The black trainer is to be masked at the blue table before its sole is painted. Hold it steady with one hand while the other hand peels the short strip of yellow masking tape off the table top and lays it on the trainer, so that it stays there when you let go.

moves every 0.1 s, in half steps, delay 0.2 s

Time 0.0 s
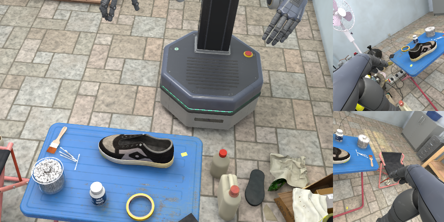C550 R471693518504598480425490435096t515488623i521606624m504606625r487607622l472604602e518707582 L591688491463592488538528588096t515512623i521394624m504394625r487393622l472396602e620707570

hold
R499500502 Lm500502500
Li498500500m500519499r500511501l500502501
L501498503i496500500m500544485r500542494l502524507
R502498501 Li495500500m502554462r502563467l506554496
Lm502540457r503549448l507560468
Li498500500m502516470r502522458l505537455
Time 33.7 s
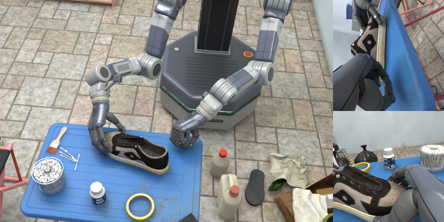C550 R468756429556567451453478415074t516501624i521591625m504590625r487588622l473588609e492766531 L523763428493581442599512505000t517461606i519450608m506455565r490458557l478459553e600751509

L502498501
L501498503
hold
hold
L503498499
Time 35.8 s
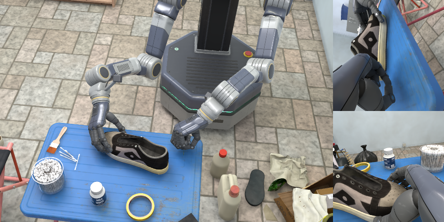C550 R468756429556567451453478415074t516501624i521591625m504590625r487588622l473588609e492766531 L524762424495585448599509505000t517461606i519450608m506455565r490458557l478459553e598744506

hold
L501498503505496504500
L501498504511492506500
L501496504515490507500
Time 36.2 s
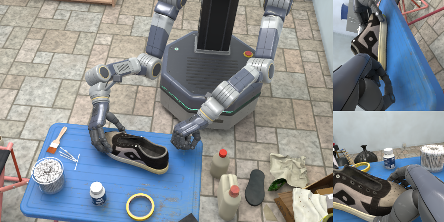C550 R468756429556567451453478415074t516501624i521591625m504590625r487588622l473588609e492766531 L524762424495586449599509505000t517461606i519450608m506455565r490458557l478459553e598744506

L501496504516488508500
L501496504518486508500
L503496505520484511500
L503496503522482511500
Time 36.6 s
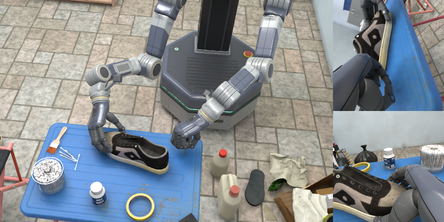C550 R468756429556567451453478415074t516501624i521591625m504590625r487588622l473588609e492766531 L524762426494591459598513515000t517461606i519450608m506455565r490458557l478459553e597743506

L503498503523482512500
L503496505525482513500
L503498505527482513500
L503496505525482513500
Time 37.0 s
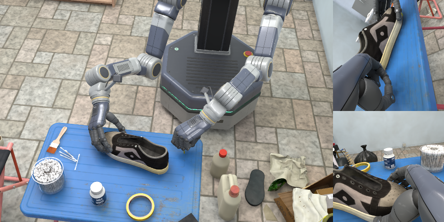C550 R468756429556567451453478415074t516501624i521591625m504590625r487588622l473588609e492766531 L524762427490596474593518531000t517461606i519450608m506455565r490458557l478459553e596741505

L503498505525480513500
L503498503527480513500
L505498504527482513500
L505498504526482511500
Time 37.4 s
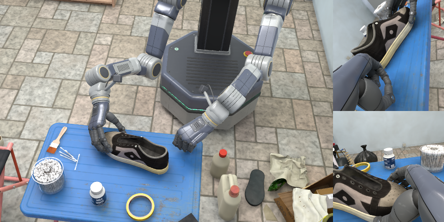C550 R468756429556567451453478415074t516501624i521591625m504590625r487588622l473588609e492766531 L524761428483598493586518548000t517461606i519450608m506455565r490458557l478459553e595739505

L505500504524482510500
L504500506522482511500
L505500504520484511500
L505500504518486508500
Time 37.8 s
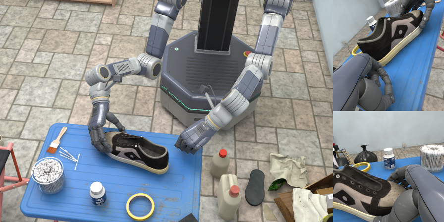C550 R468756429556567451453478415074t516501624i521591625m504590625r487588622l473588609e492766531 L524761429474596509576515563000t517461606i519450608m506455565r490458557l478459553e595737504

L505500504518488508500
L503500503516488508500
L504498501513490506500
hold
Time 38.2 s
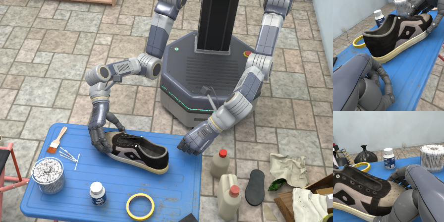C550 R468756429556567451453478415074t516501624i521591625m504590625r487588622l473588609e492766531 L525762430466592520568510572000t517461606i519450608m506455565r490458557l478459553e595738504

hold
hold
L501500503497500497500t501497498i501502498r500500501
L501502503494500494500t501500499i500498499m500502503r500500502l500500502
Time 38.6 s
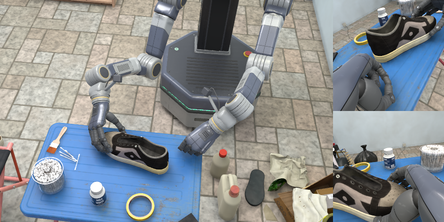C550 R468756429556567451453478415074t516501624i521591625m504590625r487588622l473588609e492766531 L525762430464590522566508575000t517461606i519450608m506455565r490458557l478459553e596738504

L501502503485502487500t500503500i499493500m500502507r500502506l501501505
L502502501480502479500t500504501i499492501m500500506r500501504l501501505
L501504503477502475500m500500502l500500503
L503504503475502475500m500500502r500500502l500500502
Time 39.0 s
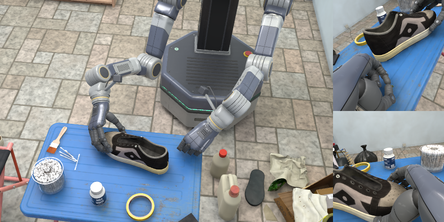C550 R468756429556567451453478415074t516501624i521591625m504590625r487588622l473588609e492766531 L525763430471595515567508574000t518462606i519445607m506457570r490459562l479460556e595739504

L501504503475502475500m500500502
Rt501515500i501492500m499497500 L501502503475502475500m500500503r500500502
L501500503477502475500r500500502l500501501
L501498503477502473500
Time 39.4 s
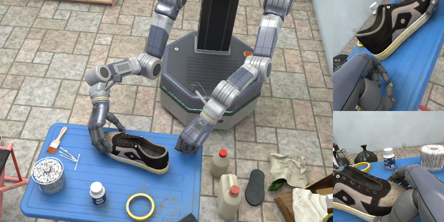C550 R468756429556567451453478415074t516501624i521591625m504590625r487588622l473588609e492766531 L526764430491600497570509571001t518465607i519441608m506457572r490459564l479460559e595742506

L499496502475502473500r500501501
L499496502477502475500
L501498503478502478500
L501498503481502481500
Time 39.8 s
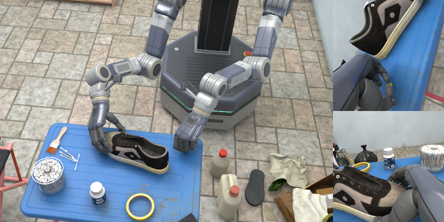C550 R468756429556567451453478415074t515501624i521590625m503590625r487588622l473588609e492766531 L527764429510597479572507569001t518465607i519441608m506457574r490460566l478461560e594743507

L499500502489502490500
L500498500497500497500
L502498501
hold
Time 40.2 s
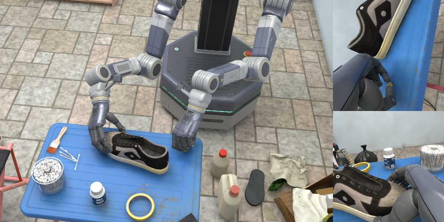C550 R468756429556567451453478415074t515501624i521590625m503590625r487588622l473588609e492766531 L527764429521592468574507567001t518465607i519441608m506457574r490460566l478461560e593744507

hold
L502498501
L501498498
L501498496
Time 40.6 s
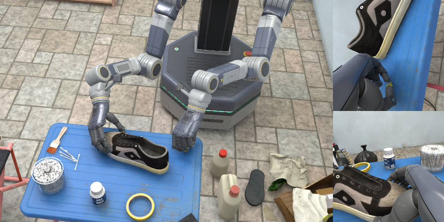C550 R468756429556567451453478415074t515501624i521590625m503590625r487588622l473588609e492766531 L527764429521592468574506567001t518465607i519441608m506457574r490460566l478461560e593744507

L501496496
L503496497
L505498497
L506498496
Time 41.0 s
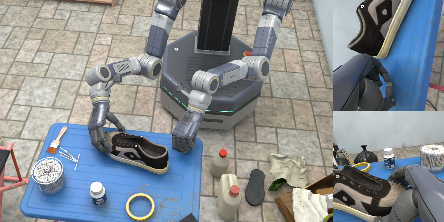C550 R468756429556567451453478415074t515501624i521590625m503590625r487588622l473588609e492766531 L527764428521592468574506567001t518465607i519441608m506457574r490460566l478461560e593743507

L506498496
Rt502515501i499493501 L503496497
L503498497
hold
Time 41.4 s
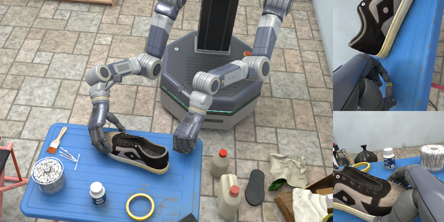C550 R468756429556567451453478415074t515501624i521590625m503590625r487588622l473588609e492766531 L528764427521592468574506567001t518465607i519441608m506457574r490460566l478461560e593743507

hold
hold
hold
L499480510496504499500
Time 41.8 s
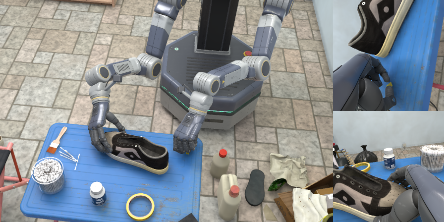C550 R468756429556567451453477415074t515501624i521591626m503590625r487588622l473588609e492766531 L528764426521592468574506567001t518465607i519441608m506457574r490460566l478461560e593742507

L494462519491510497500
L487452525487514496500e508500496
L482450530487514496500e506496496
R503498503 L471454530485516495500
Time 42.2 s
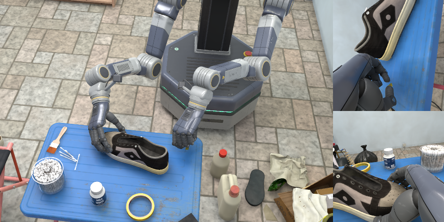C550 R468756429556567451453477415074t516501624i521591626m503590625r487588622l473588609e492766531 L527758428521590463577508563001t518465607i519441608m506457574r490460566l478461560e594743507

R507498504 L460462531485516495500
R511498506 L454472531485516495500
R514498509 L451480528485516495500
R517498512 L447486527485516495500
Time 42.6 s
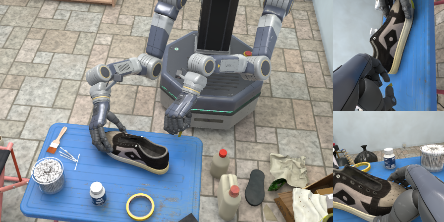C550 R469756430556567451452477415074t516501624i521591626m503590625r487588622l473588609e492767531 L519749435519585450585512552001t518465607i519441608m506457574r490460566l478461560e593742507

R519498513 L445490526486516497500
R520498511t499514500i500491500m501497500 L444492523486516497500
R518498510 L442494521485514495500
R513498506 L441494514487512496500
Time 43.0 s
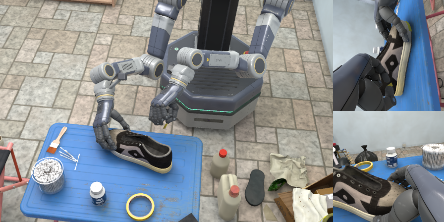C550 R472756432555567450452477415074t517501624i520591626m503590625r487588622l473588609e494769533 L507746440515578439591514540001t518465607i519441608m506457574r490460566l478461560e589741508

R507498504 L441492506488512498500
R505498504 L447494493
L453494482
L465494480
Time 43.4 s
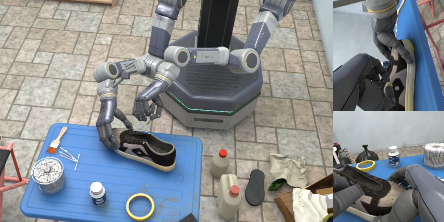C550 R474756433556567451452477415074t516501624i520591625m504590625r487588622l473588609e495770534 L493745441511571431594514530001t518465607i519441608m506457574r490460566l478461560e581737511

L476496484
L489498490
hold
L502498501
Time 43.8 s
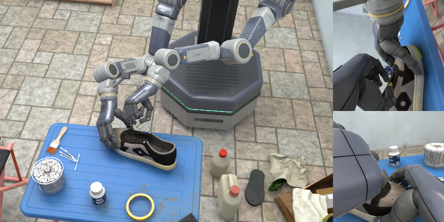C550 R474756433556567451453477415074t516501624i521591625m504590625r487588622l473588609e495770534 L486744437511571431594514530001t518465607i519441608m506457574r490460566l478461560e573728514

hold
hold
hold
R500498500
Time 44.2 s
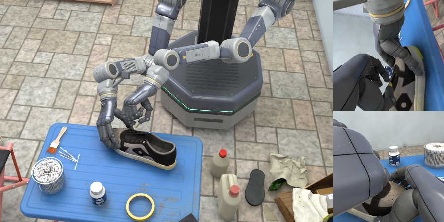C550 R474756433556567451453477415074t515501624i521591625m504590625r487588622l473588609e495770534 L486744437511571431594515530001t518465607i519441608m506457574r490460566l478461560e572728514

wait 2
L498508499
L493516496
L496512494
L500506494
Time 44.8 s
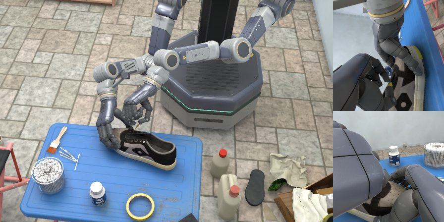C550 R474756433556567451453478415074t515501624i521591625m504590625r487588622l473588609e495770534 L486745437511571431594515530001t518465607i519441608m506457574r490460566l478461560e572728514

L503502492
L504500493
L506500494
L508502494
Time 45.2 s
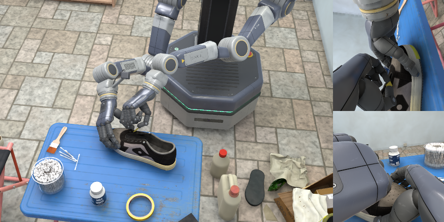C550 R474756433556567451453478415074t515501624i521591625m504590625r487588622l473588609e495770534 L485748435511571431594515530001t518465607i519441608m506457574r490460566l478461560e571727515

hold
hold
hold
L502498501
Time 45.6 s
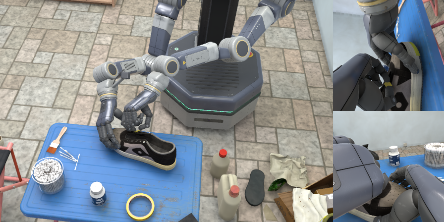C550 R474756433556567451453478415074t515501624i521591625m504590625r487588622l473588609e495770534 L486748434511571431594515530001t518465607i519441608m506457574r490460566l478461560e571727514

hold
L503500499501500498500
L503502497
L503504497
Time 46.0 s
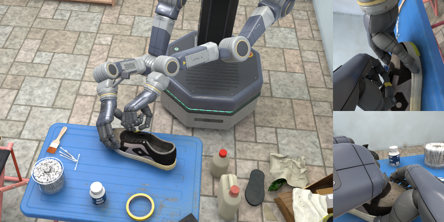C550 R474756433556567451453478415074t515501624i521591625m504590625r487588622l473588609e495770534 L486748433511571431594515530001t518465607i519441608m506457574r490460566l478461560e571727514

Li499500500
L503504499
hold
hold
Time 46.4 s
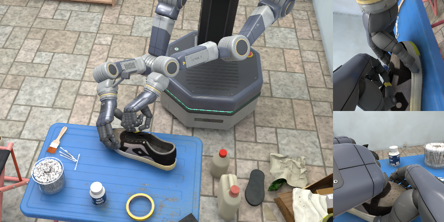C550 R474756433556567451453478415074t516501624i521591625m504590625r487588622l473588609e495770534 L486749433511571431594514530001t518465607i519442607m506457574r490460566l478461560e571726515

Li499499501
hold
hold
Li499499502
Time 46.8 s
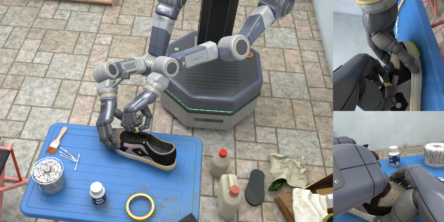C550 R474756433556567451452478415074t516501624i521591625m504590625r487588622l473588609e495770534 L486749433511571431594514530000t518465606i518442607m506457574r490460566l478461560e571725515

hold
hold
L505504497503496505500
L505504497507492511500
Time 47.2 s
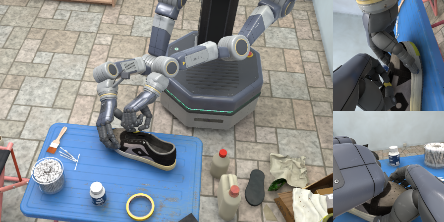C550 R474756433556567451452477415074t516501624i521591625m504590625r487588622l473588609e495770534 L486749433511571431594514530000t518465607i518442608m506457574r490460566l478461560e571725515

L508504496510490514500
L508504496510490514500i499498502
R499498502 L508504496510490514500
L508504496509490511500i499497502
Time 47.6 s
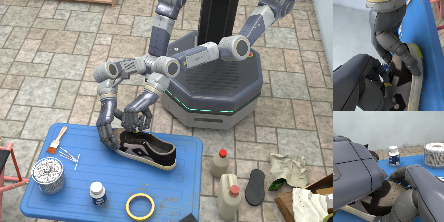C550 R474756433556567451452477415074t516502624i521591625m504590625r487588622l473588609e495770534 L486749433508576435591520535000t517465606i518442608m506457574r490460566l478461560e571726515

hold
hold
hold
hold
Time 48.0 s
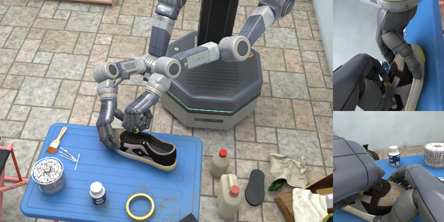C550 R474756433556567451453477415074t516502624i521591625m504590625r487588622l473588609e495770534 L486749433506579439588524541000t517464606i518442608m506457574r490460566l478461560e571726514

Lt500501500i499497502
hold
hold
hold
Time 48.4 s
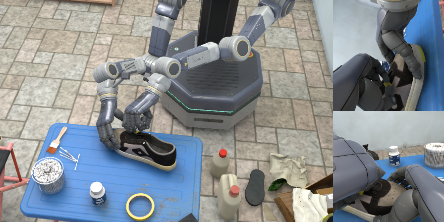C550 R474756433556567451452477415074t516502624i521591625m504590625r487588622l473588609e495770534 L486749433506579439588524541000t517464606i518442608m506457574r490460566l478461560e571726514

Lt500501500i499496502
L509506499t500505501i498491502
L511506497i498490502
L511504497t500503500i498491502
Rt498514500i501492500 L513502498i498494502
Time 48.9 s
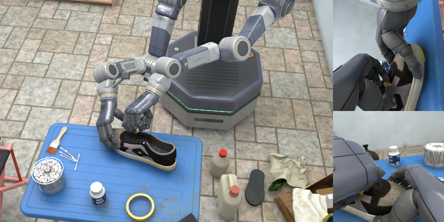C550 R474756433556567451452477415074t516502624i521591625m504590625r487588622l473588609e495770534 L486749433506579439588524541003t517466606i518440607m506457574r490460566l478461560e572726514

L511502497i499497501
L509502497
Li500501500
Li500503500
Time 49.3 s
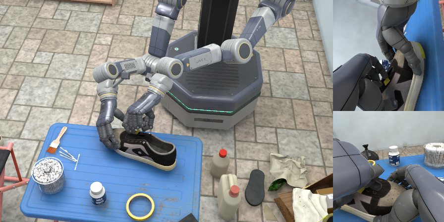C550 R474756433556567451453477415074t516501624i521591625m504590625r487588622l473588609e495770534 L488749433506579439588524541010t517469606i517431609m506457574r490460566l478461560e573728513

L505502497i500504500
Li500505499
Li500505499
R499498502 Li500506499
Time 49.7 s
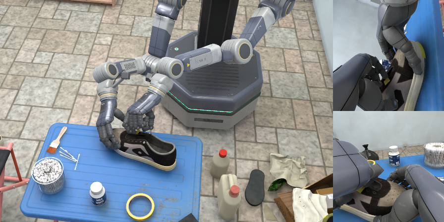C550 R474756433556567451452478415074t516501624i522591625m504590625r487588622l473588609e495770534 L488749432506579439588524541010t517469606i517432609m506457574r490460566l478461560e573728513

hold
L504500501i500506499
L503496503i500505499
L504496506i500504499
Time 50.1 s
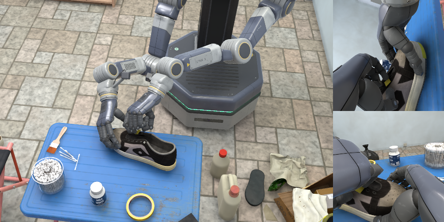C550 R475756433556567451453477415074t516501624i522591625m504590625r487588622l473588609e495770534 L488748432506579439588524541008t517469606i517435608m506457574r490460566l478461560e573728513

L504496506
L507500504i500501499
L508502503
L509508499i499500500
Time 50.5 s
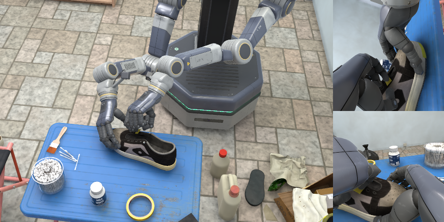C550 R474756433556567451453478415074t516501624i522591625m504590625r487588622l473588609e495770534 L488748433507579440588524541006t517469606i518439607m506457574r490460566l478461560e574728513

L508512494
hold
Li499500501
hold
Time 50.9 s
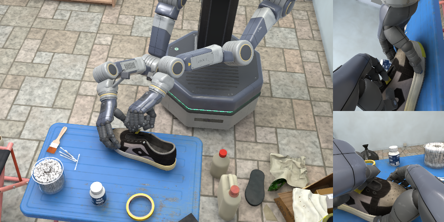C550 R474756433556567451452478415074t516501624i522591625m504590625r487588622l473588609e495770534 L489748433506579439588525541007t517469606i518438606m506457574r490460566l478461560e575730513

Li499500502
Li499499502
Li499499503
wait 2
L509510499
L513510500i499498503
Rt500514500i499492500r501497500 L512510502
L512510502
L511512499
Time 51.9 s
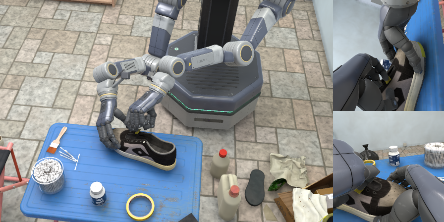C550 R474756433556567451452478415074t516501624i522591625m504590625r487588622l473588609e495770534 L489748434506579439588525541008t517469606i518436608m506457574r490460566l478461560e575730512

Li500502501
Li500503500
Li500504500
Li500505500
hold
L509510497i500506499
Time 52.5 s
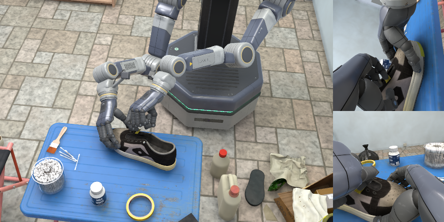C550 R474756433556567451453478415074t516501624i521590625m504590625r488588622l473588609e495770534 L490748434506579439588525540009t517469606i517434609m506457574r490460566l478461560e576732512

L506506500i501506499
L504500501
L503498503i501507498
L503498505
L505500504
L504502499i500499500
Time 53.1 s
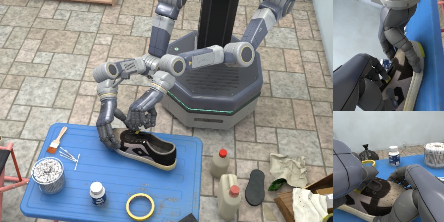C550 R474756433556567451453478415074t516501624i521590625m504590625r488588622l473588609e495770534 L490748435507579439588524541008t517469606i517435609m506457574r490460566l478461560e576731512

R502498501 L504506495i500497500
L502508494
Li499496501
L503506497
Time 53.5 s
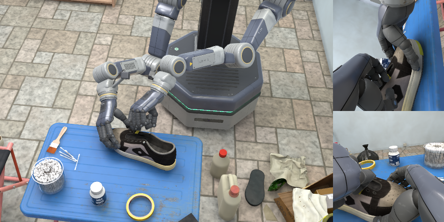C550 R474756433556567451452478415074t516501624i521590625m504590625r488588622l473588609e495770534 L490749434507579439588524541006t517469606i518440607m506457574r490460566l478461560e576732512

Li499495503
Li499494503
Li498494504
R501498503 L503504499i498494504
